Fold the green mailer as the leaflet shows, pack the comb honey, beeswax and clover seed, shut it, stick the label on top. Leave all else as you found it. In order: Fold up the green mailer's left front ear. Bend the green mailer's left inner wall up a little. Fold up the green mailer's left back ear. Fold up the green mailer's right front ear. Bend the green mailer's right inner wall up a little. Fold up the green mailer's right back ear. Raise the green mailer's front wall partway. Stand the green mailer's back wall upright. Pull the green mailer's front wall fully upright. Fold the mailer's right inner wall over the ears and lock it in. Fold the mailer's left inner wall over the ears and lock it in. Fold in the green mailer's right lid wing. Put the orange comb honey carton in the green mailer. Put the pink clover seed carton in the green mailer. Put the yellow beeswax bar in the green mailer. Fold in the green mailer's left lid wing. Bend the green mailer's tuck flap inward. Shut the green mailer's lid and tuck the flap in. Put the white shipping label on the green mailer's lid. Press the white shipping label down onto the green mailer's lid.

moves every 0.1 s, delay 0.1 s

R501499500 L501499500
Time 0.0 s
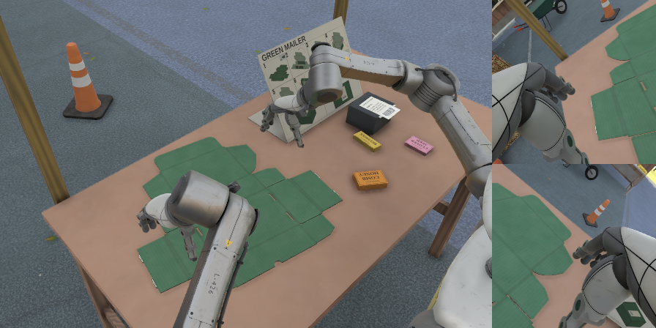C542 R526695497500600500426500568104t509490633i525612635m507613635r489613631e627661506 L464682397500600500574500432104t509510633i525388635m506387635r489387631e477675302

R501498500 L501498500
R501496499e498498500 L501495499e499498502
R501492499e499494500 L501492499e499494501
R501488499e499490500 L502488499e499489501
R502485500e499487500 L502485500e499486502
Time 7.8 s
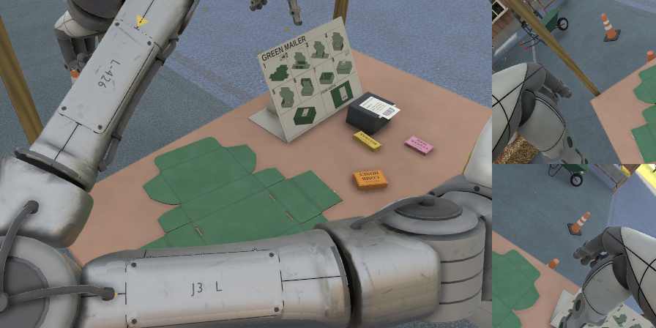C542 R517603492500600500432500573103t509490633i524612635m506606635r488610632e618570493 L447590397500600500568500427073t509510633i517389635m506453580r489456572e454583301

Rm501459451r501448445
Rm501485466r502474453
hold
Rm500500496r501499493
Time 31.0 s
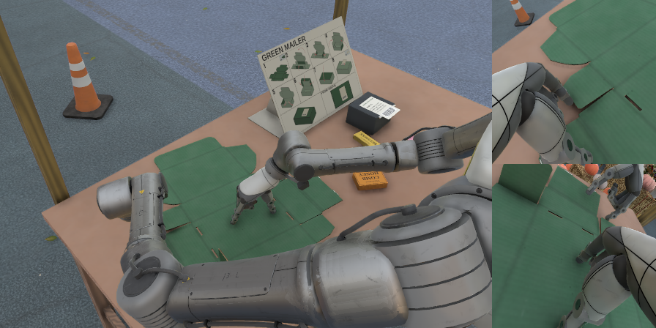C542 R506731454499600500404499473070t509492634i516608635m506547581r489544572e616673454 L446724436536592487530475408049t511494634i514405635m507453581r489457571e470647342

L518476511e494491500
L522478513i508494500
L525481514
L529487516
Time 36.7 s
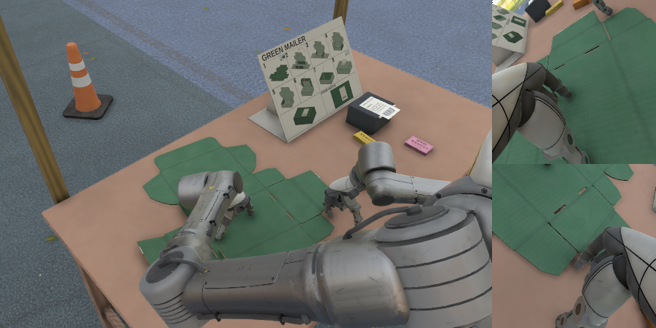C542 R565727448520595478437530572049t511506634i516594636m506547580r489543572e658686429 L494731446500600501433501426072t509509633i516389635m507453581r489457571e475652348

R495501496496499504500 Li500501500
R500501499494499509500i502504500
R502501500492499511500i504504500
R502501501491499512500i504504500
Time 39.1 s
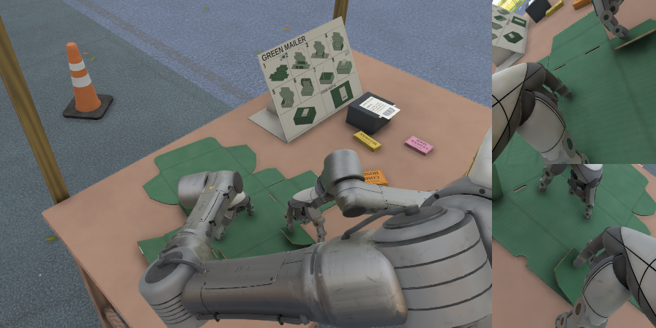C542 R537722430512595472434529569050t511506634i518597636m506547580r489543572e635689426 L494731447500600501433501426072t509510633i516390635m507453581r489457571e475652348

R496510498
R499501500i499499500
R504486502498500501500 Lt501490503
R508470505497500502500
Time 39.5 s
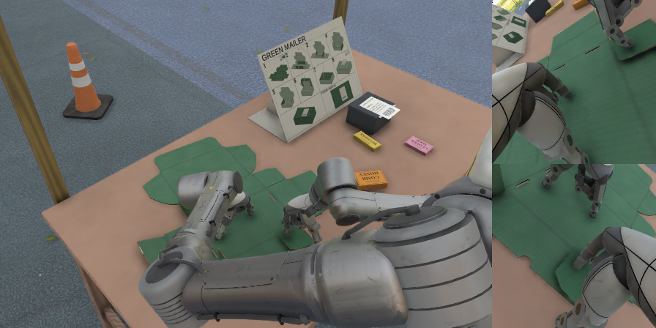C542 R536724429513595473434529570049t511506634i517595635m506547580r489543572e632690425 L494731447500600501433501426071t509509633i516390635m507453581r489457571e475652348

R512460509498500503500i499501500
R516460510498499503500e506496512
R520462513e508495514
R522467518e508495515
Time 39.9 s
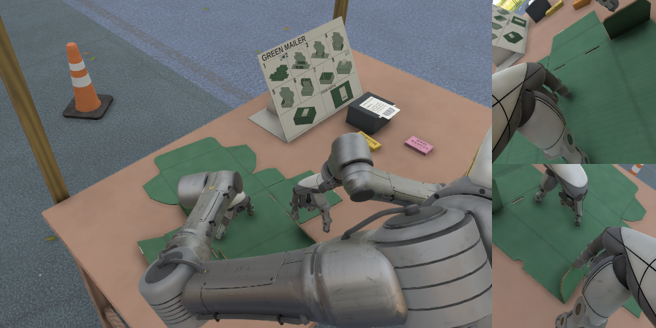C542 R541709432509595470433528569050t511506634i516596635m506547580r489543572e634689427 L494731447500600501433501426071t509509633i517390635m507453581r489457571e475652348

R522482531501500497500i501500500e510493519
R521497543502500495500e513491524 Lt502489503
R520506549503500495500e517489525 Li500514503
R521509549503500496500
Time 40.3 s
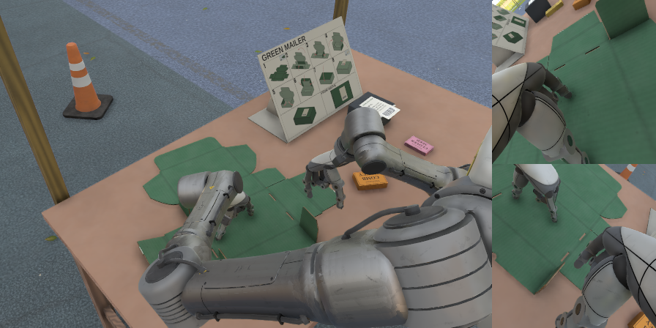C542 R550703446513595472434529569050t511506634i516596635m506547580r489543572e639686435 L494731447500600501433501426071t509509633i517390635m507453581r489457571e475652348

R524512547502500496500
R526515544502500497500
R527516544502500497500
R527517543502500498500
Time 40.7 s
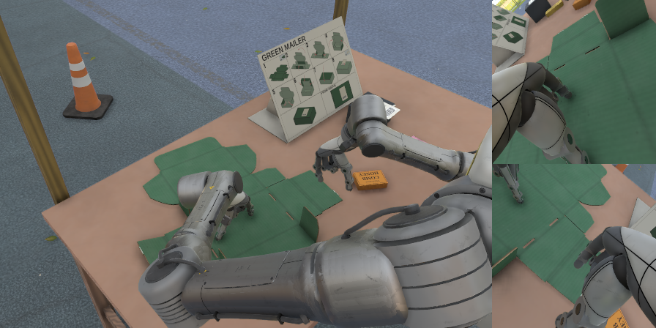C542 R561708465517595475435531570050t511506634i517596635m506547580r489543572e648682443 L494731447500600501433501426071t509509633i516390635m507453581r489457571e475652347

R525519540502500498500
R522522535502501498500
R515527524 Lt502489502
R508530512 Lt502490502
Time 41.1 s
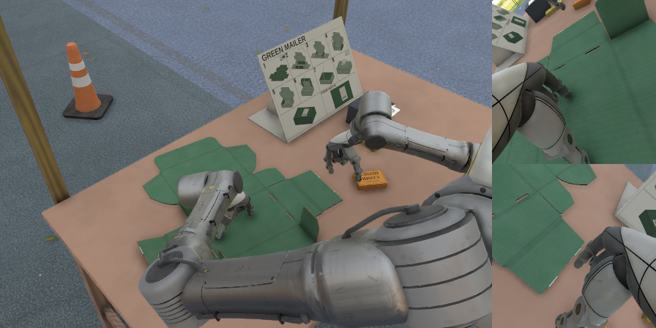C542 R571717481520595476437531571050t511506634i517596635m506547580r489543572e657678447 L494731447500600501433501426071t509509633i516390635m507453581r489457571e475652347

R503529503
R500524499
R498514498
hold
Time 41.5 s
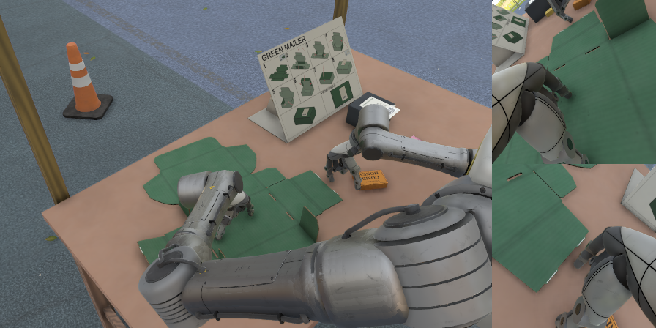C542 R572727483520595477437531571049t511506634i516595635m506547580r489543572e659679444 L494731447500600501433501426071t509509633i516390635m507453581r489457571e475652347

hold
Ri500502500
Lt502489503
R496501496i500503500
R492501493 Lt502488503
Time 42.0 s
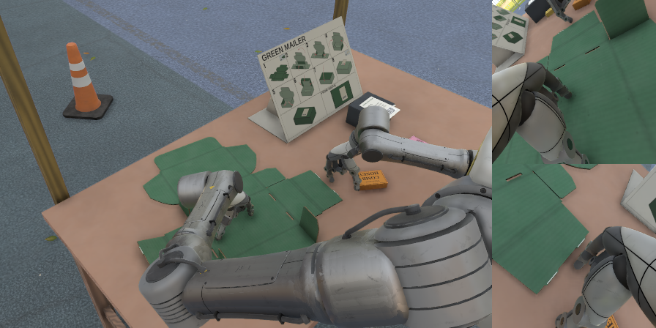C542 R572727483520595477436530571049t511506634i516594635m506547580r489543572e659679444 L494731447500600501433501426071t509509633i516390635m507453581r489457571e475652348

R488500492
R489501493i501503500
R494501496497499504500i501503500
R500501499494499509500
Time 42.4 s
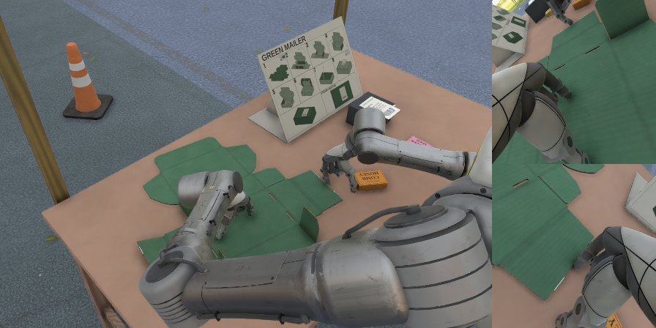C542 R568727481520595477437530571049t511506634i515595635m506547580r489543572e656680443 L494731447500600501433501426071t509509633i516390635m507453581r489457571e475652348

R502502500492500511500i503503500
R502502501492500512500
R502501501492500512500
R501500500492499511500i504503501 Lt502488503
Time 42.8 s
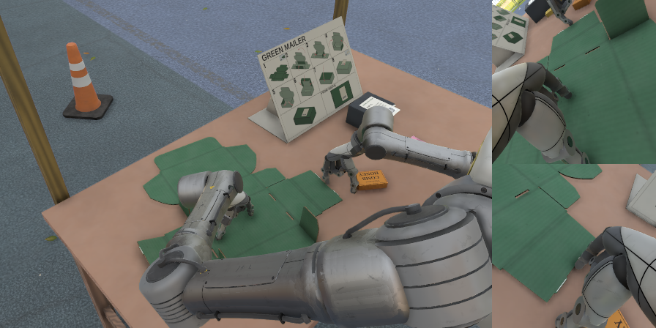C542 R569728481507595469433527569049t511506634i514595635m506547580r489543572e661680441 L494731447500600501433501426071t509509633i516391635m507453581r489457571e475652348

R499497499494499508500
R497492498496499505500
R494486496i505503500
R491481494
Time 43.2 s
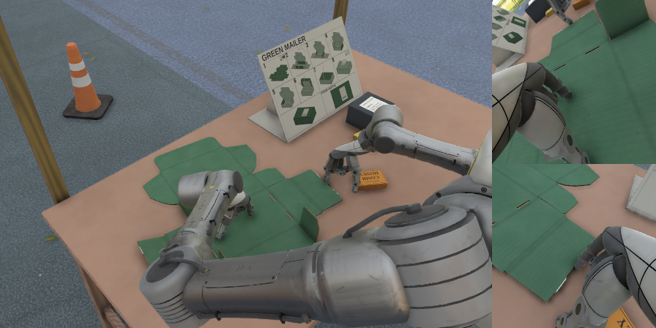C542 R569727481496592462430525567049t511506634i515596636m506547580r489543572e665679440 L494731447500600501433501426071t509509633i516391635m507453581r489457571e475652347

R488478492
R485476490i506504500
R481477487i507504500 Lt502487503
R479480486i507505500
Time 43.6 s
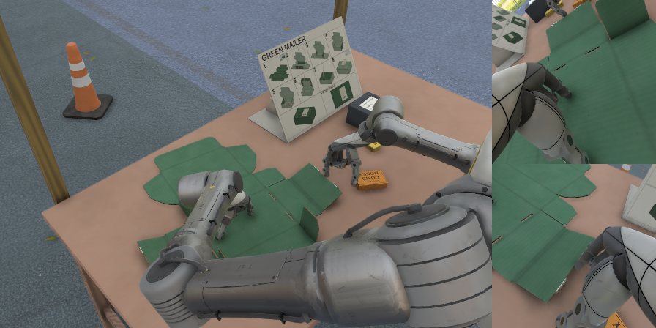C542 R567718480495593462431524568049t511506634i514595635m506547580r489543572e664678442 L494731447500600501433501426071t509509633i516391635m507453581r489457571e475652347

R485488489
R494497495499498500500
R507500504500498498500
R517500512502499496500i502503500 Li499514503
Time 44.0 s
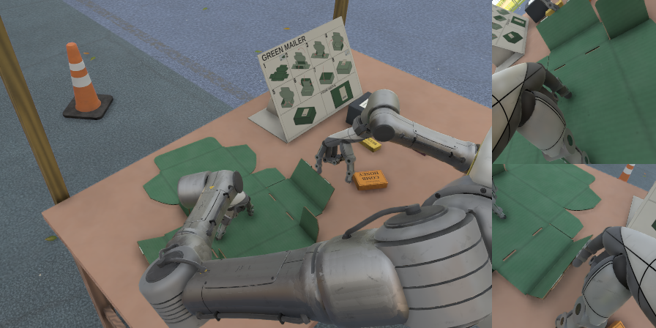C542 R562713477495592462430524567050t511506634i520597635m506547580r489543572e660679443 L494731447500600501433501426070t509508634i516390635m507453581r489457571e475652348

R523499518503499494500i500502500
R522498521503499494500i499501500
R507499526503500493500i496498500 Lt502488503
R489500531504500493500i496497500
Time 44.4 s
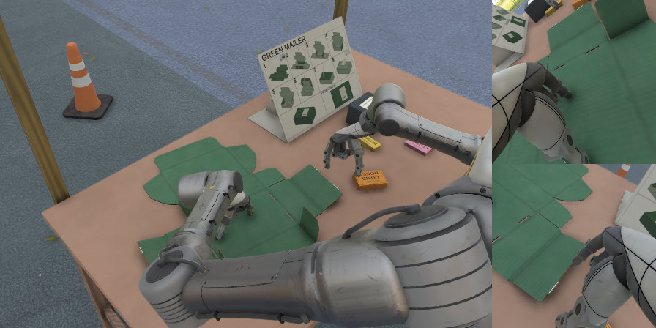C542 R570712484502594466431526567051t511506634i520599635m506547580r489543572e665675447 L494731447500600501433500426070t509508634i516390635m507453581r489457571e475652348

R473501534505500493500
R465502530505500492500 Lt502489503
R458503517505500493500
R454505503505500494500
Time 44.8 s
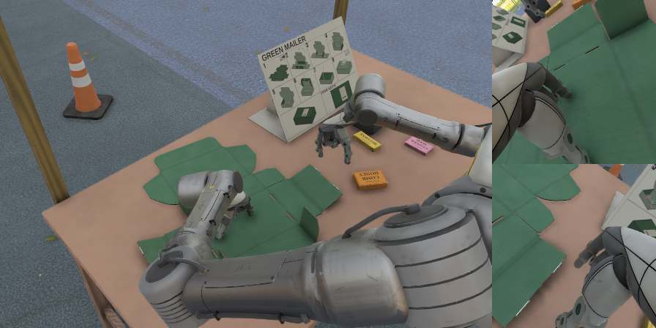C542 R562713497512595471434530569050t511506634i517597635m506547580r489543572e652672457 L494731447500600501433501426070t509508634i516391635m507453581r489457571e475652348

R454508493504500495500
R457512488504500495500 Li500513502
R468520489 Lt502489502
R481527492
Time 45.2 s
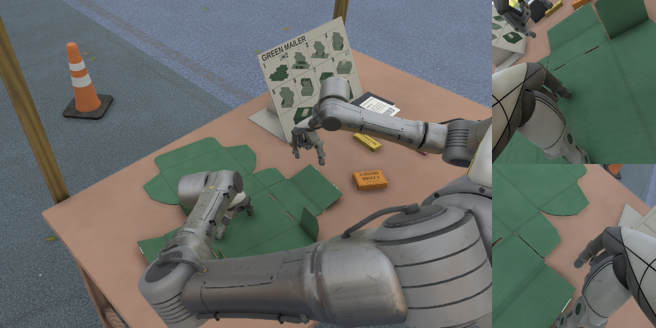C542 R545716496520595476436531570050t511506634i517597635m506547580r489543572e632672459 L494731447500600501433501426070t509508634i516391635m507453581r489457571e475652347

R492527496 Lt501490502i500514503
R497523498
R499514499
hold
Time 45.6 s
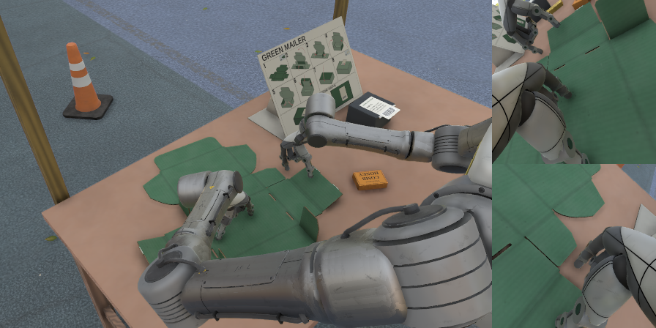C542 R539727494521595477436531571050t511506634i517597635m506547580r489543572e627674456 L494731447500600501433501426071t509509633i516390635m507453581r489457571e475652347

hold
R501503499
R500503498
R497502496
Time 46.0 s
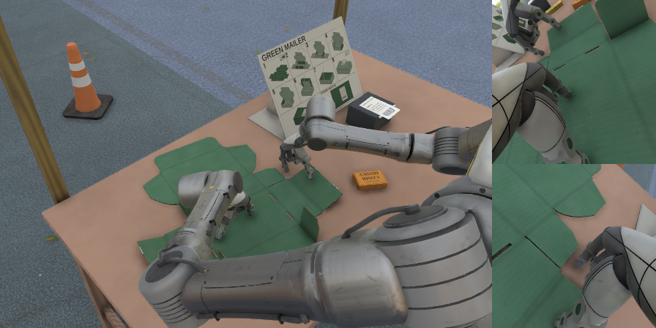C542 R539727494520595478436530571049t511506634i516595635m506547580r489543572e627674455 L494731447500600501433501426071t509509633i516391635m507453581r489457571e475652348

R493501493499500499500
R490501492
R490501493499500500500
R495501496497500504500i501502500
